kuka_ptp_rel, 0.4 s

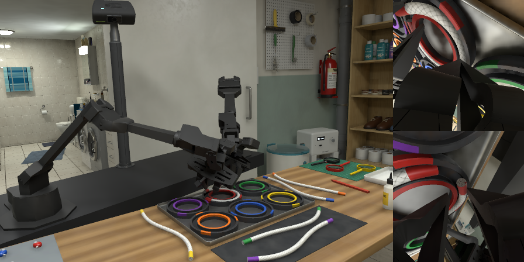R joints 36 47 58 38 86 -74, 411 -62 35, -46 42 -78, -88 -31 35, 24. L joints 50 31 90 0 17 46, 441 9 34, 43 -52 -74, 19 85 -48, 0. Camera 1037 -723 372, -71 69 -16, 70 71 -4

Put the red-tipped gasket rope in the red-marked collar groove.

R: PTP_REL {A1 -0.21, A2 3.26, A3 -4.02, A4 0.68, A5 3.65, A6 -1.72}
R: GRIP(23.9)
